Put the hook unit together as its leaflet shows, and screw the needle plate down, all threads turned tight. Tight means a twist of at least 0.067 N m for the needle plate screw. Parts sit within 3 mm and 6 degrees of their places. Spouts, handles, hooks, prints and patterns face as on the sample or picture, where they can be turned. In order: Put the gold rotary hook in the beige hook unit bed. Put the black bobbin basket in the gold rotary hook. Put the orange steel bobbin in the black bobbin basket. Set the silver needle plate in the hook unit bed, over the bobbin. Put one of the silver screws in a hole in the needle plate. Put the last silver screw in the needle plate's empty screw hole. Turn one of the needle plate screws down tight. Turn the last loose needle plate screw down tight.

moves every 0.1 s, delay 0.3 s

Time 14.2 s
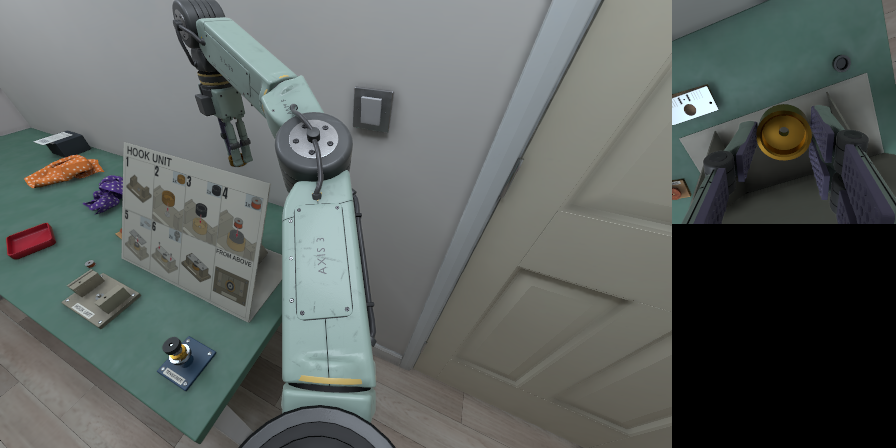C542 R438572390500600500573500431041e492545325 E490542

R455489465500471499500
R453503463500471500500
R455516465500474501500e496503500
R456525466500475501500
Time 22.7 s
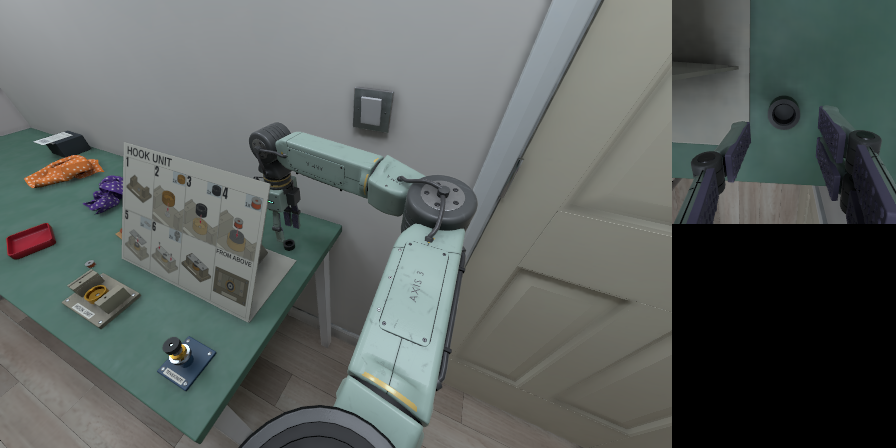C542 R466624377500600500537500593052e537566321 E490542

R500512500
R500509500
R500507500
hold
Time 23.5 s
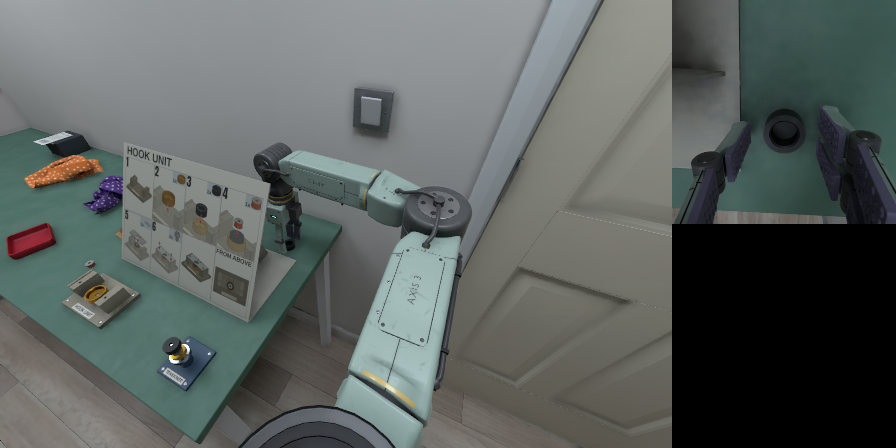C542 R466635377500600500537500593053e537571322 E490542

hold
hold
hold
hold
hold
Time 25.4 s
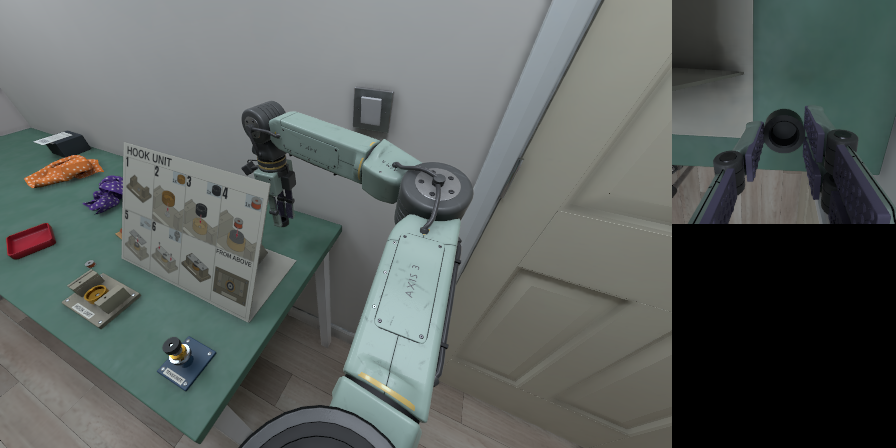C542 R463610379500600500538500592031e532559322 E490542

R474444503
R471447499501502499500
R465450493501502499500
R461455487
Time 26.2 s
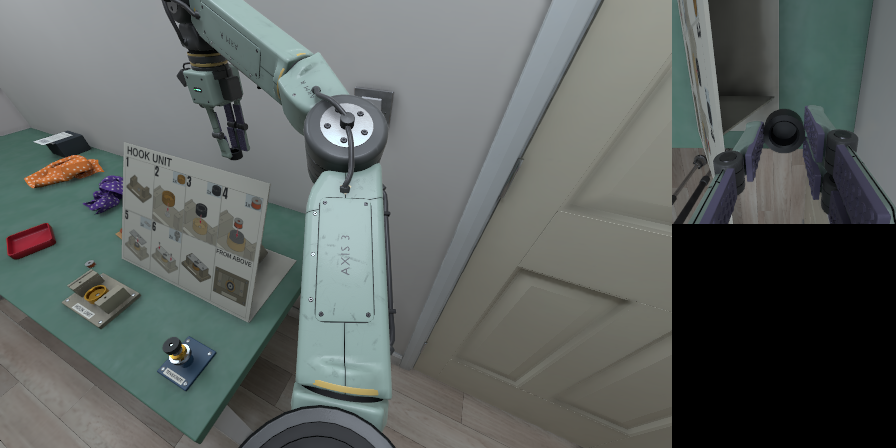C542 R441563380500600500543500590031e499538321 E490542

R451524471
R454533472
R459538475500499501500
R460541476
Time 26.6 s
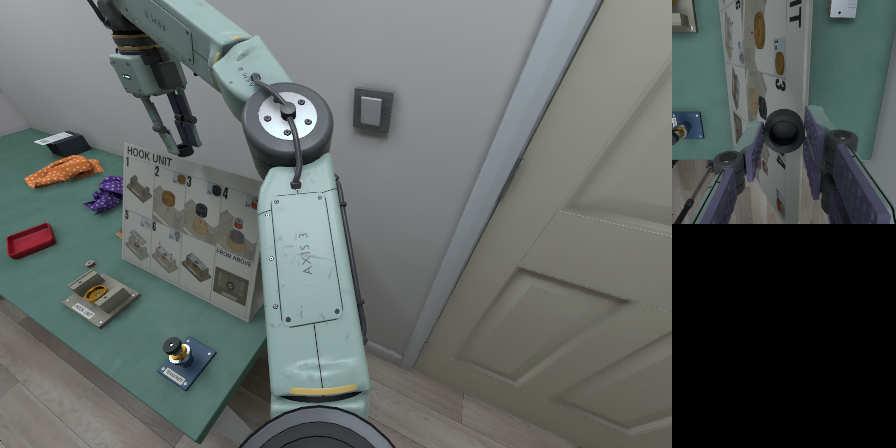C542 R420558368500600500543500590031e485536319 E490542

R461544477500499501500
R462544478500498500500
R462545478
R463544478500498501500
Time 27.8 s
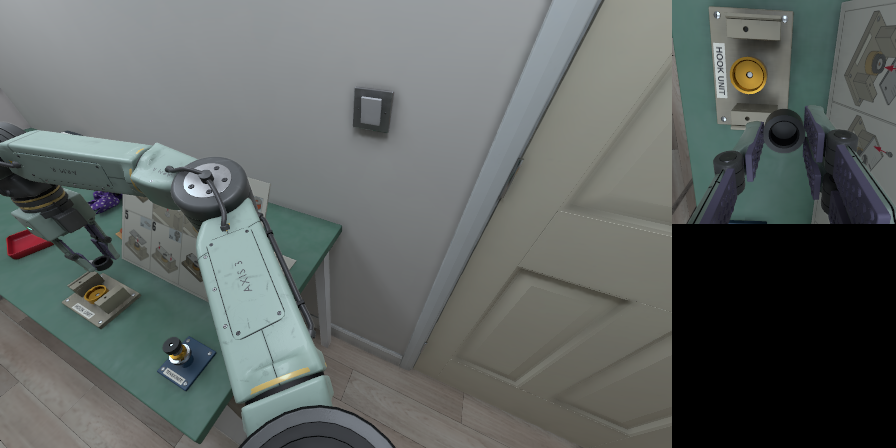C542 R369612339501600500538500592031e456559320 E490542

R494507496
hold
hold
hold
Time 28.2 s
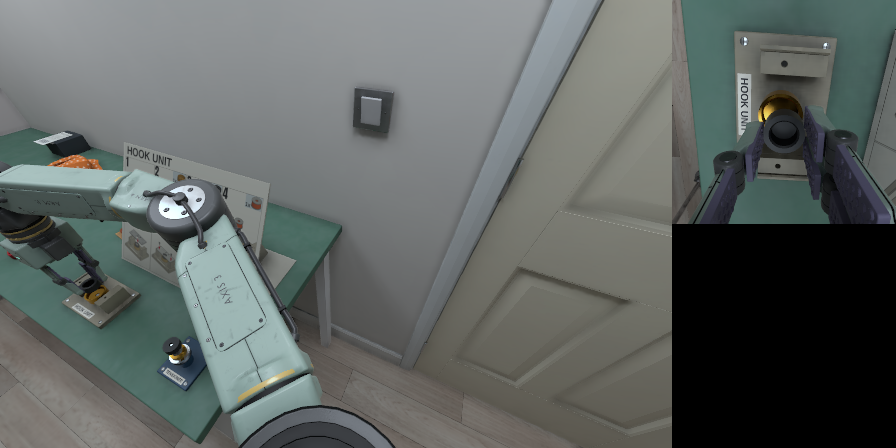C542 R360623333500600500538500593031e448565317 E490542

R500500500
R500502500500501500500
R500506501500505500500
R500509501500506500500
R500510500
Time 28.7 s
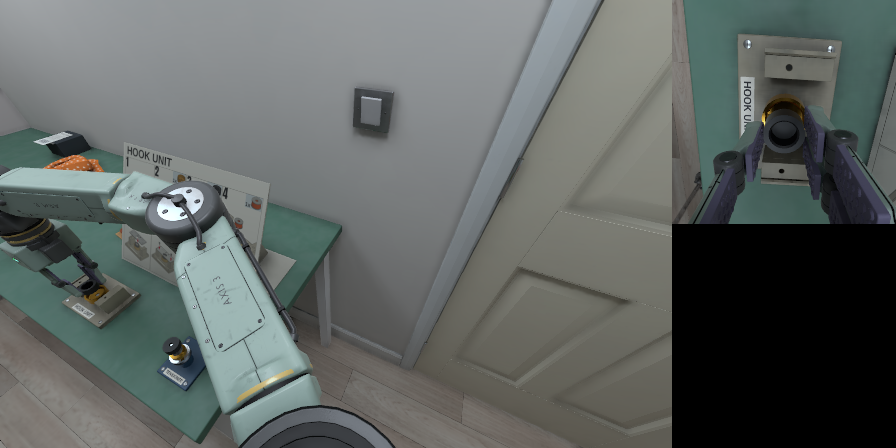C542 R359623333500600500538500593031e448566317 E490542

R500509500
R500508500
R500506500
R500503500
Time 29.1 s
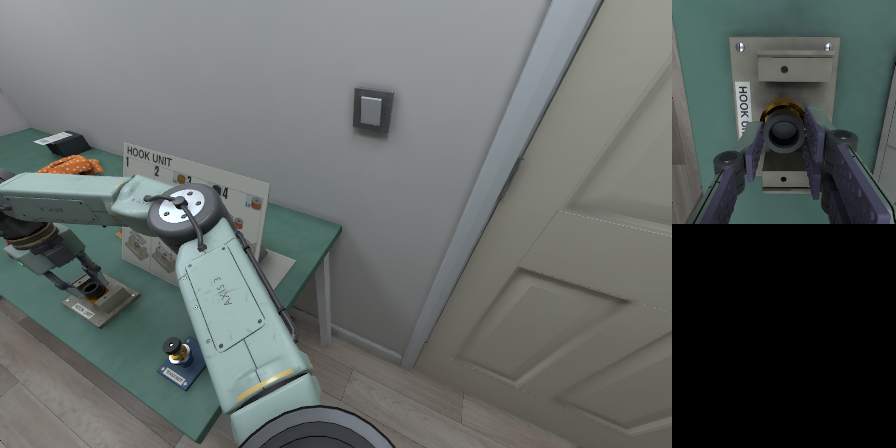C542 R359626333500600500543500590031e448567318 E490542

hold
hold
R500501500500500500511
hold
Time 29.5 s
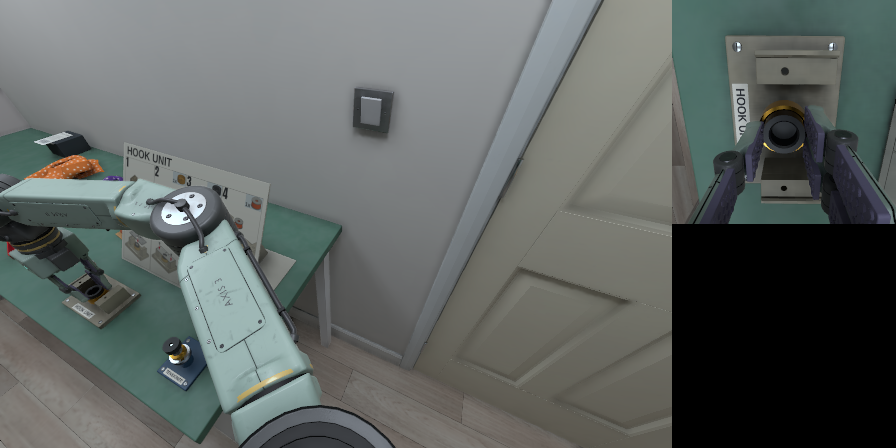C542 R359629333500600500543500590031e448568318 E490542

hold
hold
hold
hold
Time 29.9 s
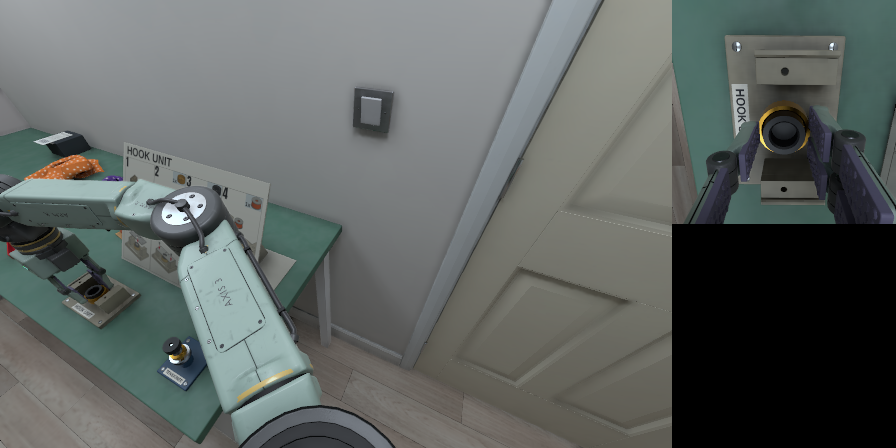C542 R359629333500600500543500590042e448568318 E490542

E509502
E532509
E565517
E592524
E605527
E594525
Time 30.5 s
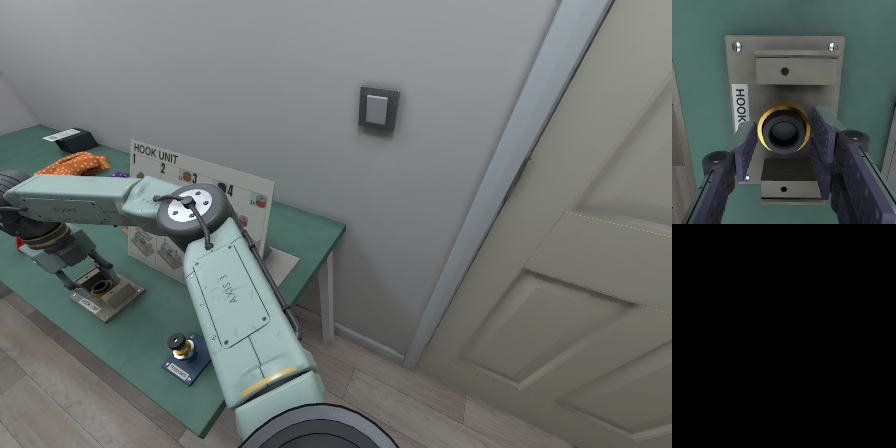C543 R363629339500600500546500589042e452568320 E492542

E565517
hold
hold
hold
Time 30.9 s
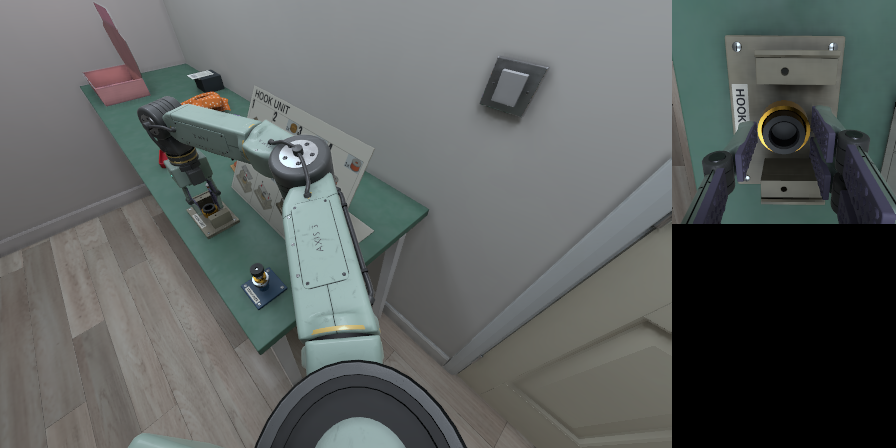C548 R418626383500600500577500564042e492565332 E515548

hold
hold
hold
R500493500
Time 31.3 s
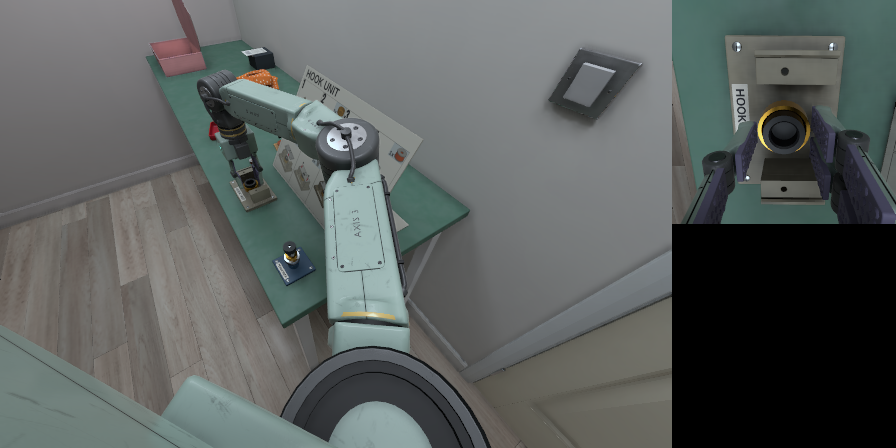C550 R437625392500600500584500554042e505565332 E522550

R500484499
R502474495
R505469490
R510467480
R514470470
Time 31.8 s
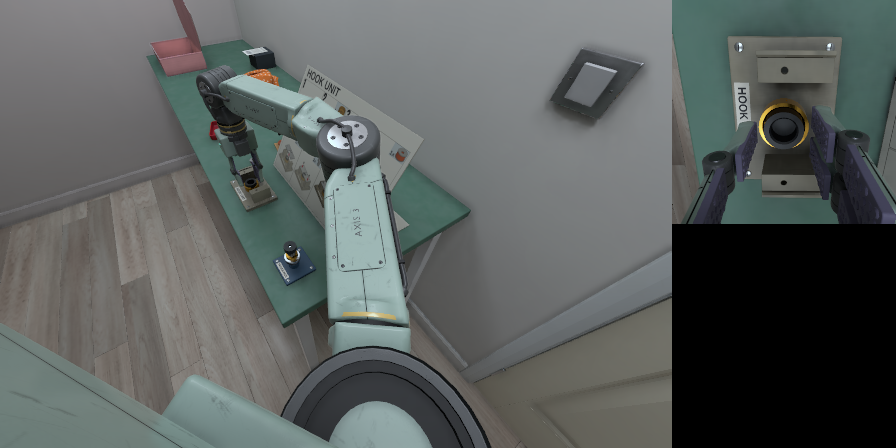C550 R437622392500600500584500554042e505563332 E522550

R515477469
R513482472
R510488478
R506493486
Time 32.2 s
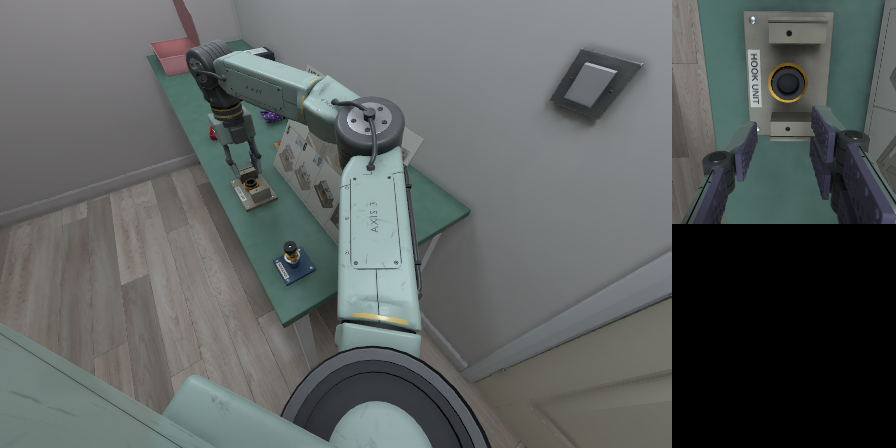C550 R441609384500600501584500554042e513555329 E522550

R503497493
hold
hold
hold
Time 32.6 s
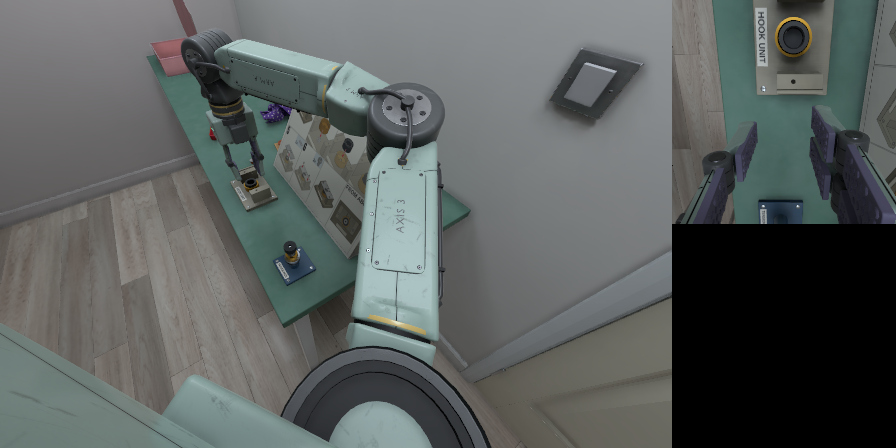C550 R445603375500600501584500554042e522550327 E522550

hold
B500501500
B500502499
B500504498
B499505497
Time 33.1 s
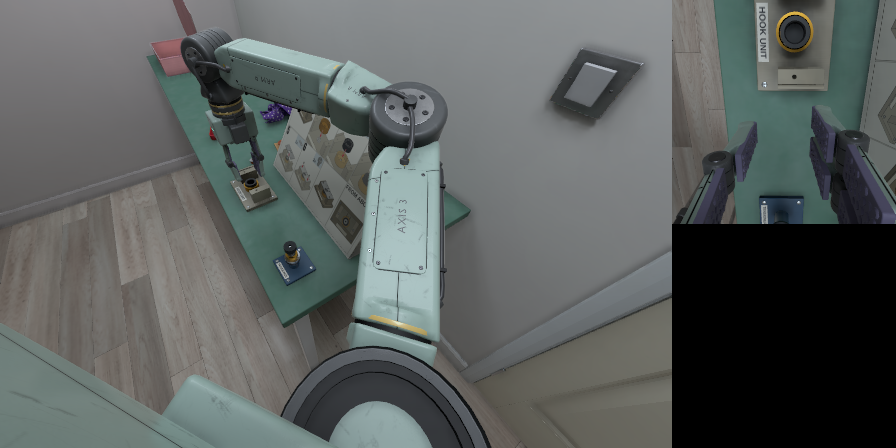C550 R445603374500600500584500554042e522550327 E522550

B499507497
B500509496
B500510496
B500511495
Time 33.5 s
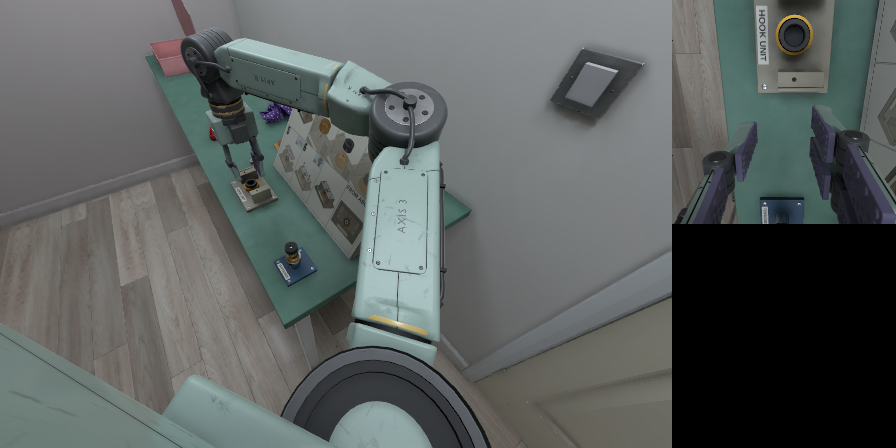C550 R445603374500600500584500554042e522550327 E522550

B500513494
B500515493
B499516493
B499517492
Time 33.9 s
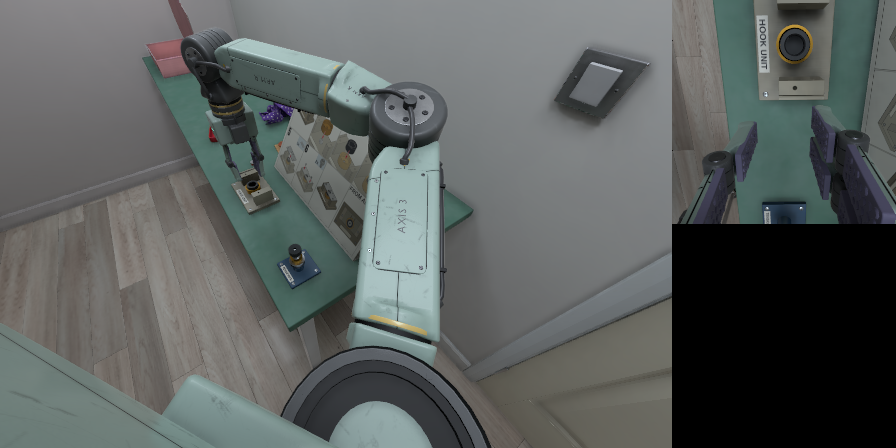C550 R445603374500600500584500554042e522550327 E522550

B500518491
B500520491
B500522490
B499523490
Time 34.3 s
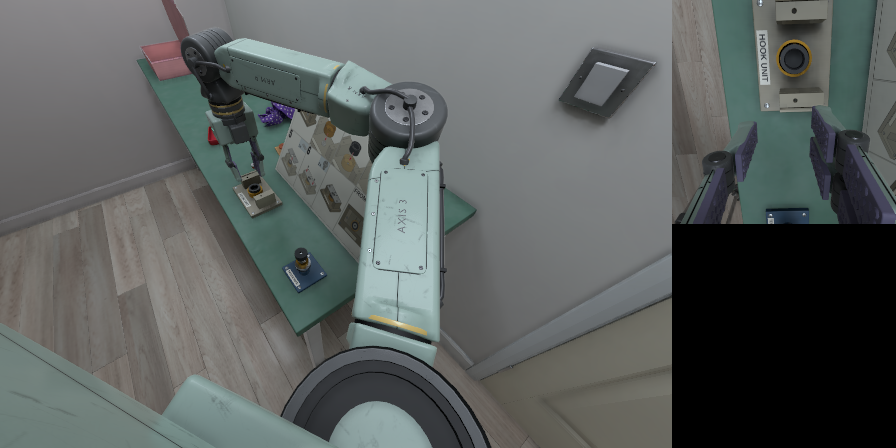C550 R446603374500600500584500554042e523550327 E522550

B499524489
B500525488
B500527487
B500528487
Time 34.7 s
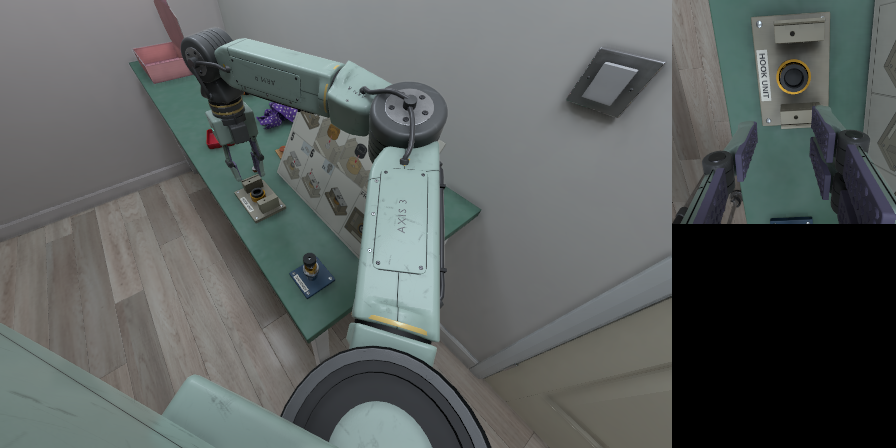C550 R445603374500600500584500554042e523550326 E522550

B499529487
B499530486
B500532485
B500534485
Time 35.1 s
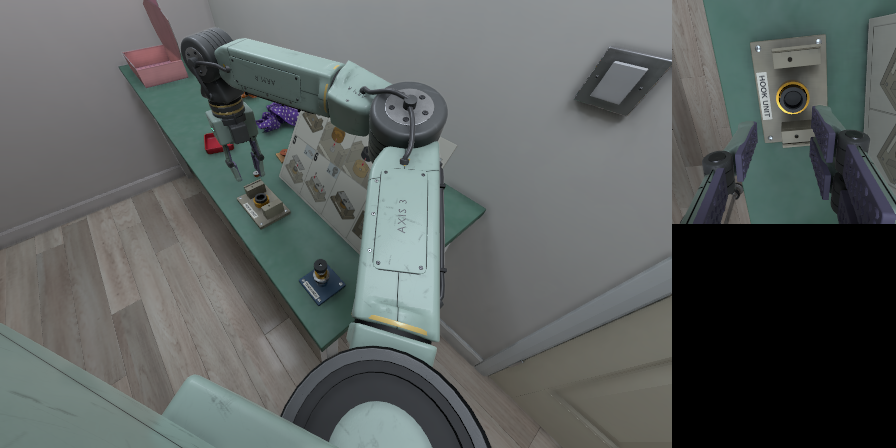C550 R446603374500600500584500554042e523550326 E522550

B500535485
B499535484
B499537483
B499538482
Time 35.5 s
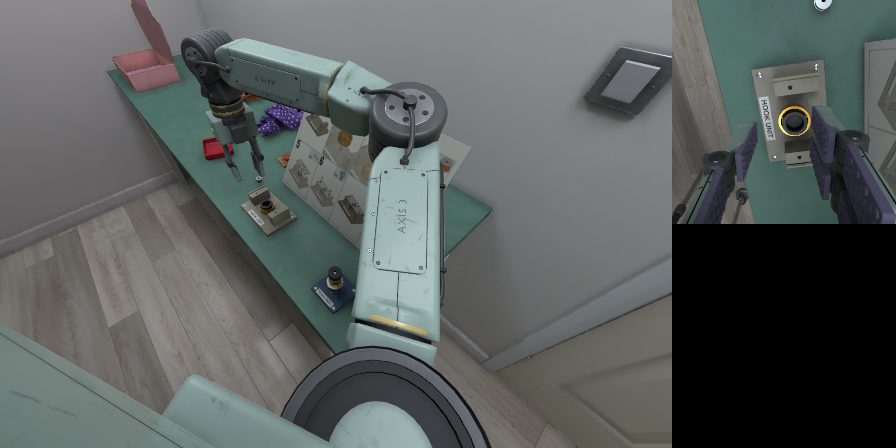C550 R445603374500600500584500554042e523550326 E522550

B500539482
B500539482
B500540481
B500541481
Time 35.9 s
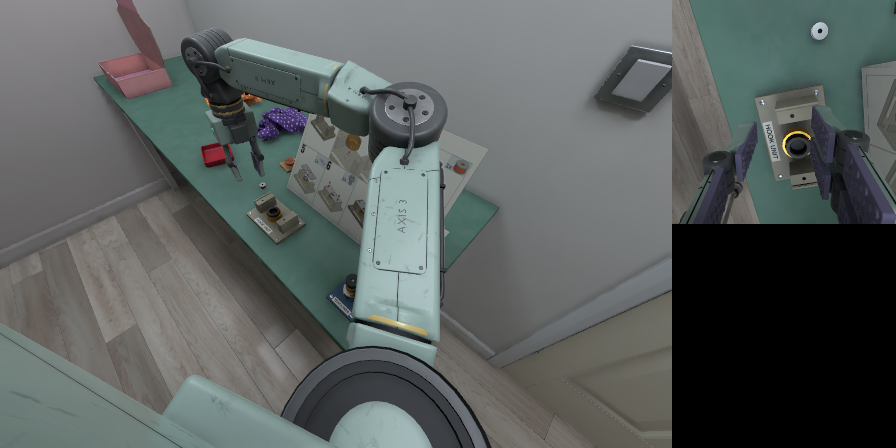C550 R446603374500600500584500554042e523550326 E522550

B500541481
B499542481
B499543480
B499544480
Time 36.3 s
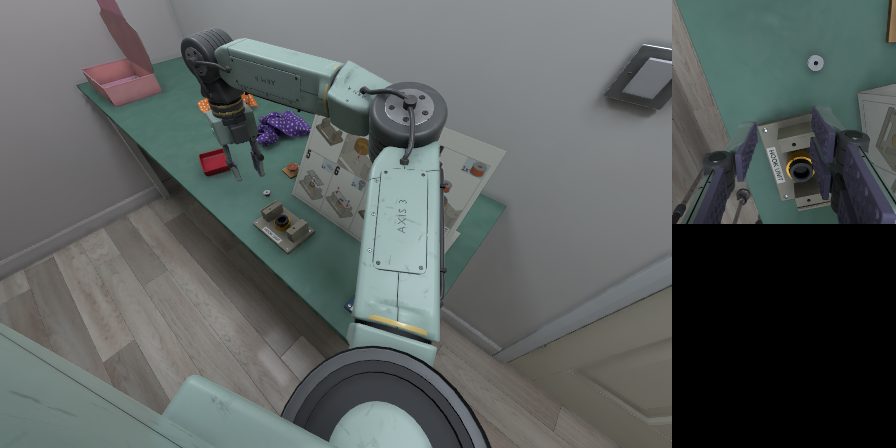C550 R445603374500600500584500554042e523550326 E522550

B500545479
B500546479
B500546479
B500547479
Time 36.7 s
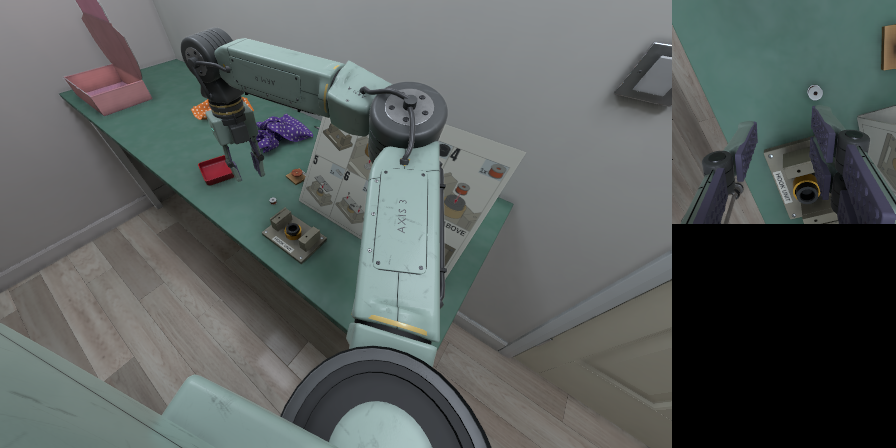C550 R445603374500600500584500554042e524550326 E522550

B500546479
B499547478
B499547478
B500547478
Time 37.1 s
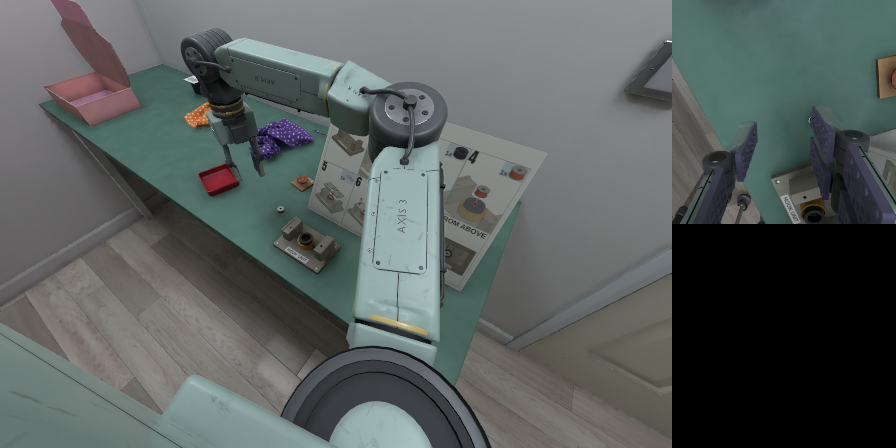C550 R445603374500600500584500554042e524550326 E522550

B500547478
B500548478
B499548478
B500549478
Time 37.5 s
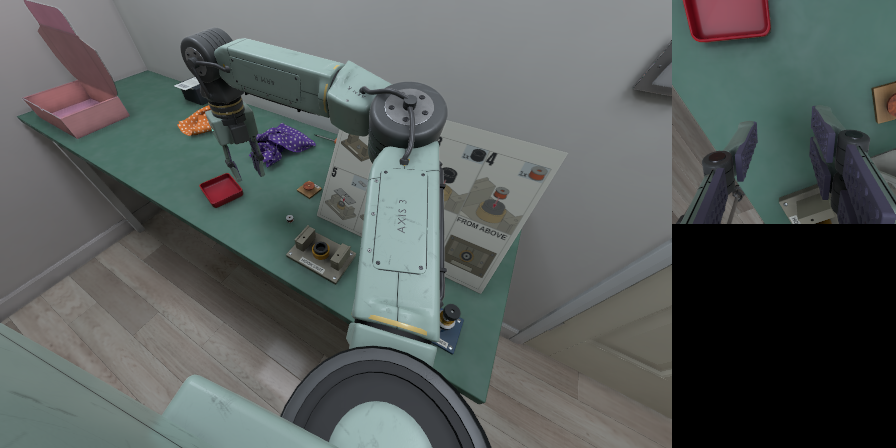C550 R445603374500600500584500554042e523550326 E522550

B500548478
B500547478
B499547478
B499548478
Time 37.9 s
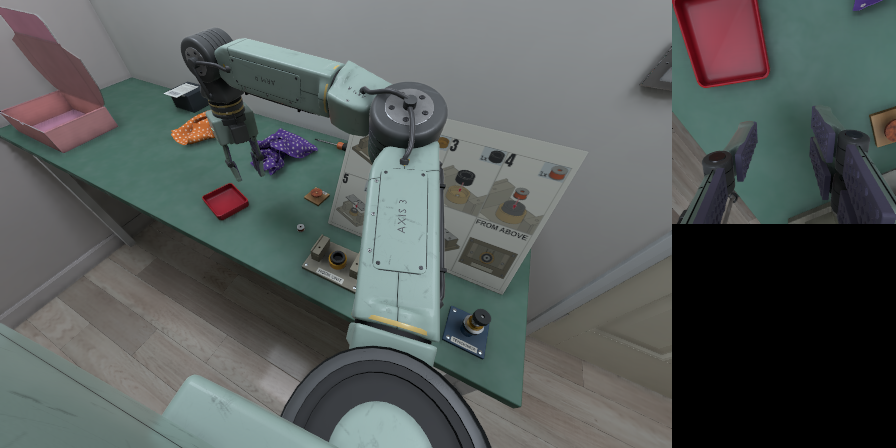C550 R446603374500600500584500554042e524550326 E522550

B500548478
B500548478
B500547478
B499546479
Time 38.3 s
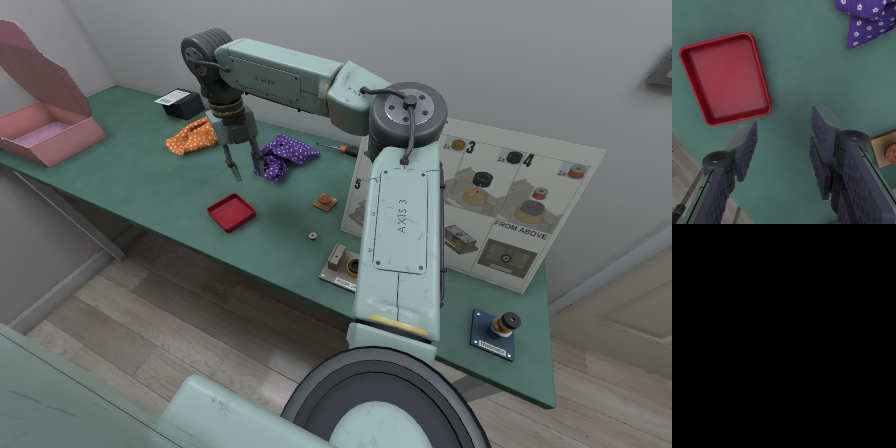C550 R446603374500600500584500554042e524550326 E522550

B499546479
B500547479
B500545479
B500546479
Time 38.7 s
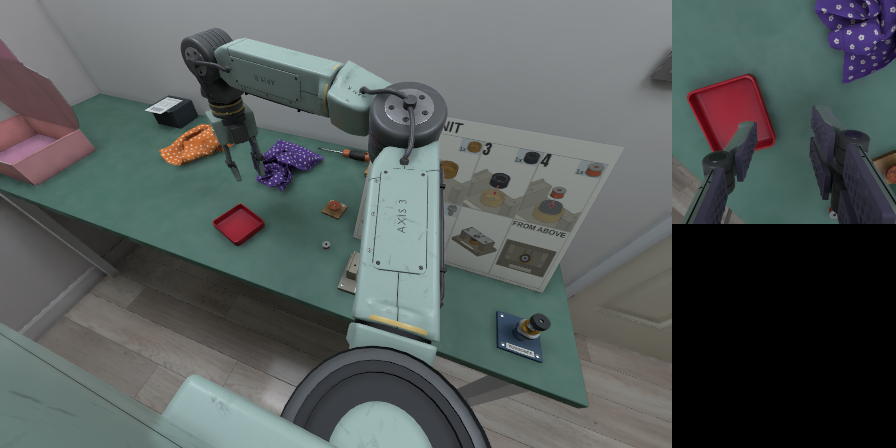C550 R445603374500600500584500554042e523550326 E522550

B500544480
B500543480
B499543480
B499542480
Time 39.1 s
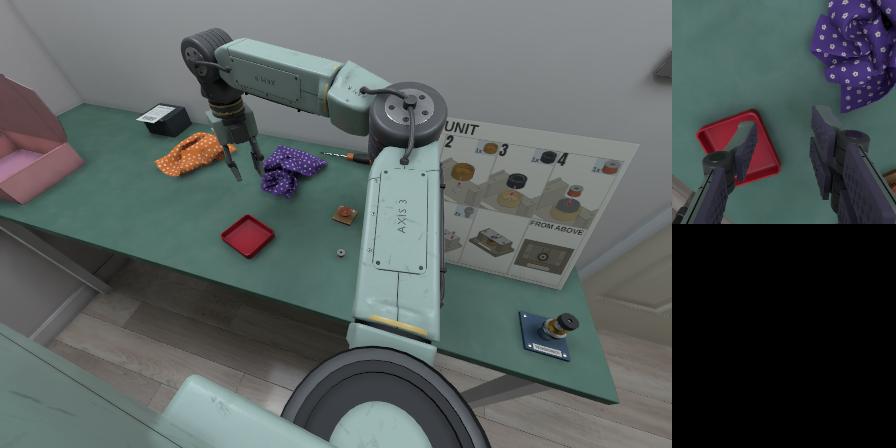C550 R446603374500600500584500554042e524550326 E522550

B499541481
B500540482
B500541482
B500539482
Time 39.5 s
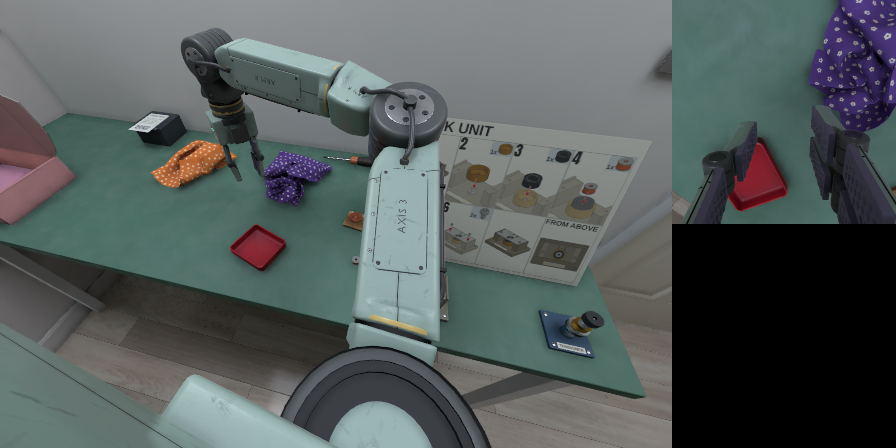C550 R446603374500600500584500554042e524550326 E522550

B499539482
B499537482
B500536484
B500535484
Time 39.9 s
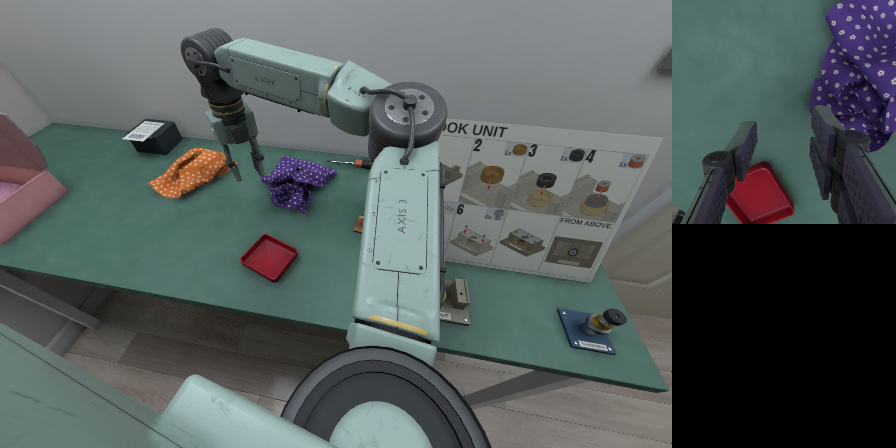C550 R445603374500600500584500554042e523550326 E522550

B500534484
B499532485
B499532486
B500531486
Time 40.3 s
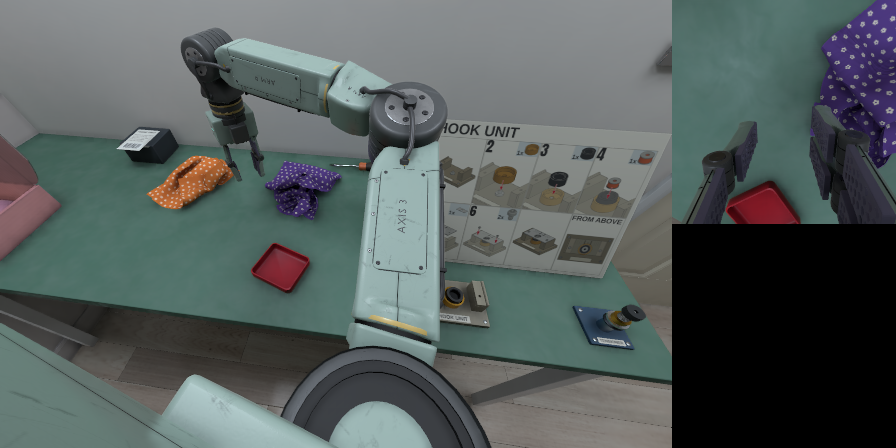C550 R446603374500600500584500554042e523550326 E522550

B500529486
B500528487
B499527487
B499526488
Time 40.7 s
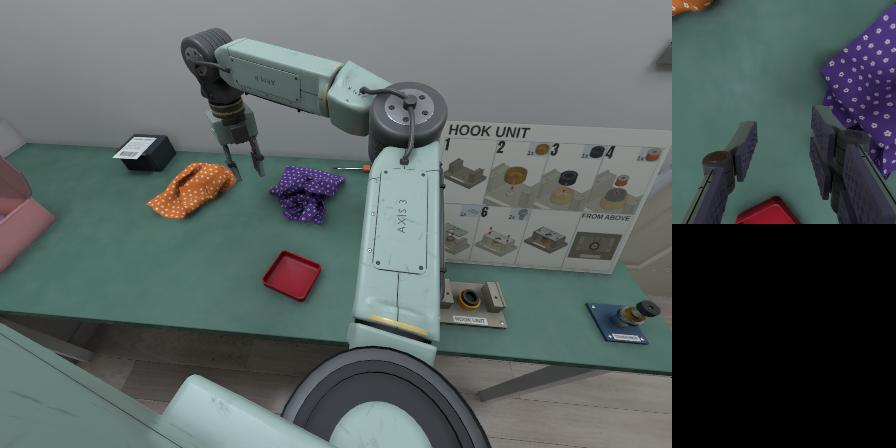C550 R446603374500600500584500554042e523550326 E522550

B499524489
B500523490
B500522490
B500521490
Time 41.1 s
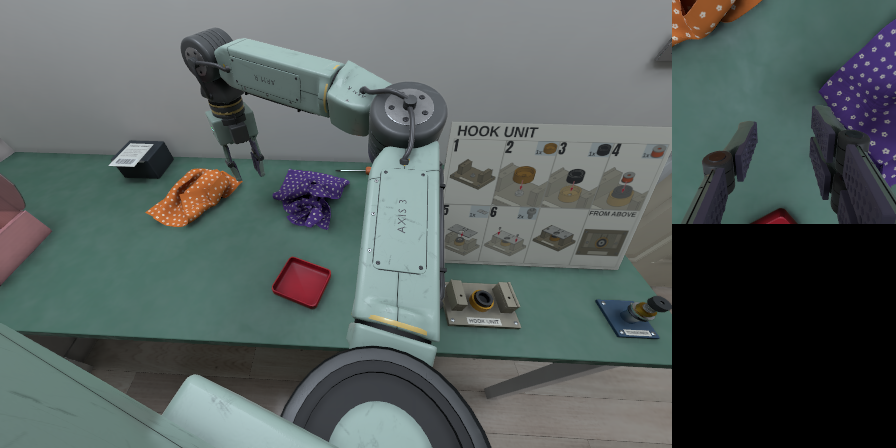C550 R445603374500600500584500554042e523550326 E522550

B500519491
B500517492
B499516493
B499515494
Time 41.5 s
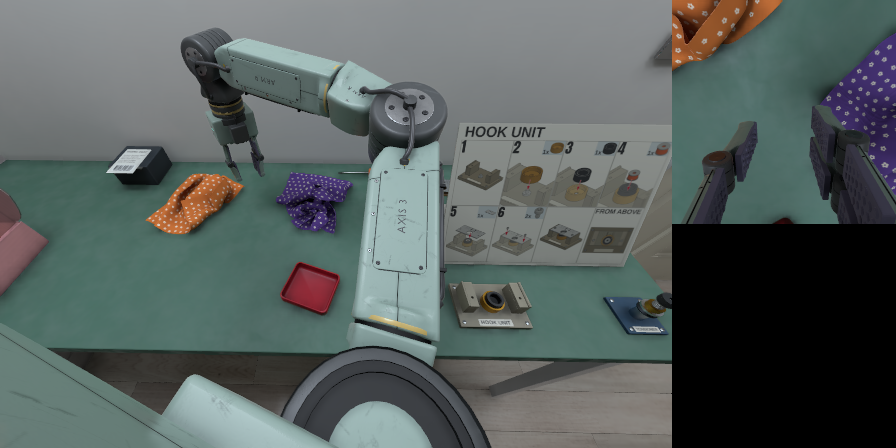C550 R446603374500600500584500554042e523550326 E522550

B500513494
B500511495
B500510495
B500508496
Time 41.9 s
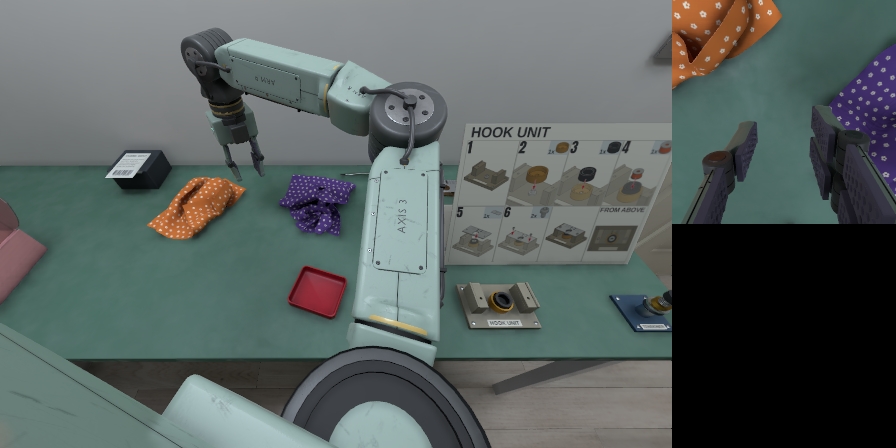C550 R446603374500600500584500554042e523550327 E522550

B500507497
B500505498
B500503498
B500502499
